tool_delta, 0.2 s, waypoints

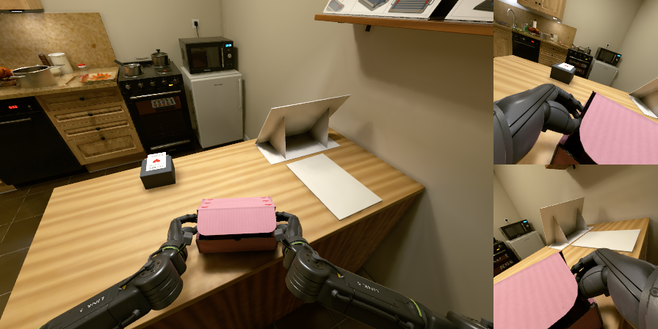R 77 492 346, -60 52 61, 71 -1 71, 8, tips 16 32 104, 21 57 108, 5 49 108, -9 36 47, -18 35 43. L -138 488 336, 55 52 66, 76 2 -65, 9, tips 15 -31 105, 23 -54 108, 8 -51 108, -8 -36 47, -18 -35 42. Base. Head -4 39. Camera 1437, 0 63 78, 100 0 0

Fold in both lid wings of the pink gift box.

R499495503504499499492t499521491i496478493m500483491r500499500l500500500 L498505505495498501491t502476490i495519493m496519491r500500500l500500500 B500500500
